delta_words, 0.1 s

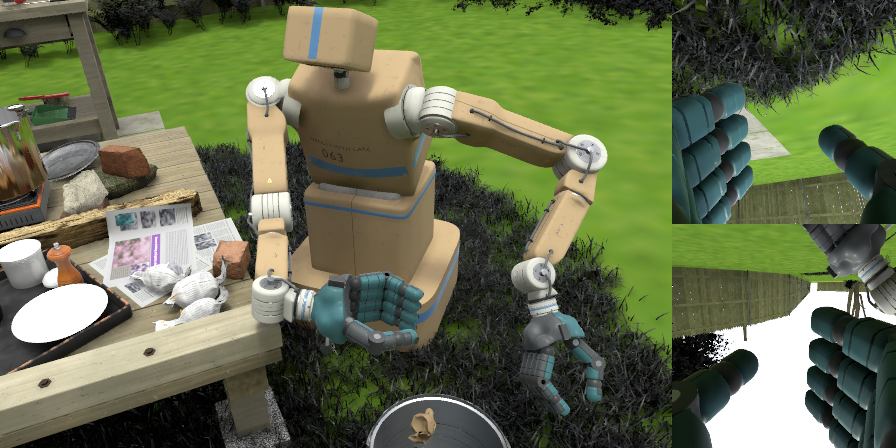R 84 700 795, 98 14 -17, 17 -1 99, 45, tips 0 -37 180, 43 33 183, 14 33 183, -14 33 183, -43 33 183. L 441 946 814, 20 73 -65, 98 -10 18, 63, tips 0 46 181, 43 -43 183, 14 -43 183, -14 -43 183, -43 -43 183. Camera 1217, -4 51 86, 100 7 0

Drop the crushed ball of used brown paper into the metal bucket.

R right 1 down 1 away 4 ccw 1 open 10t500496500i500506500m500506500r500506500l500506500 L right 0 open 1t500501500i500500500m500500500r500500500l500500500
